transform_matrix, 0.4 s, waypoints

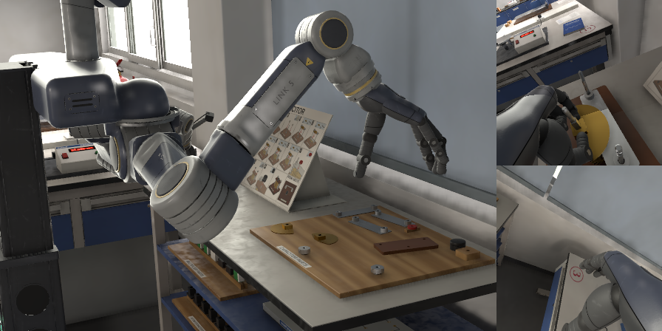R 401 -490 359, 0 0 -100, 97 -26 0, 96, tips 15 -12 123, 21 106 124, 4 106 125, -13 107 122, -28 104 102. L 486 760 68, 31 3 -95, 6 -100 -1, 9, tips 18 -30 107, 18 -62 108, 7 -45 63, -10 -43 56, -22 -42 51. Base. Camera -241 -1439 651, 37 90 -24, 92 -39 -5
right matrix: 0.258 0.966 -0.001 0.401 0.966 -0.258 -0.003 -0.490 -0.004 -0.001 -1.000 0.359; gripper: 0.096; thumb: 0.015 -0.012 0.123; index: 0.021 0.106 0.124; middle: 0.004 0.106 0.125; ring: -0.013 0.107 0.122; little: -0.028 0.104 0.102
left matrix: 0.949 0.061 0.310 0.486 0.053 -0.998 0.033 0.760 0.312 -0.014 -0.950 0.068; gripper: 0.009; thumb: 0.018 -0.030 0.107; index: 0.018 -0.062 0.108; middle: 0.007 -0.045 0.063; ring: -0.010 -0.043 0.056; little: -0.022 -0.042 0.051
base: 0.000 0.000 0.000

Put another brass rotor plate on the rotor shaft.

right matrix: 0.258 0.966 -0.001 0.401 0.966 -0.258 -0.003 -0.490 -0.003 0.000 -1.000 0.360
left matrix: 0.949 0.061 0.311 0.486 0.053 -0.998 0.033 0.759 0.312 -0.015 -0.950 0.068; thumb: 0.018 -0.028 0.107; middle: 0.007 -0.045 0.064
